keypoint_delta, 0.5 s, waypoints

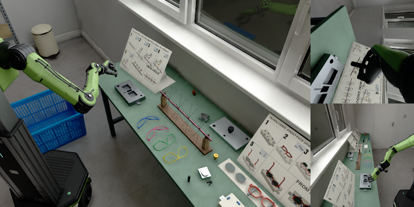R -279 1005 1354, 75 60 27, -32 -3 95, 4, tips 18 32 107, 19 59 108, 7 44 63, -10 43 56. Base. Camera 1151, -2 69 72, 100 3 0

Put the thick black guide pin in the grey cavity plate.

R500556500498500504501500495t500503499i501495497m500500500r500500500 B500500500
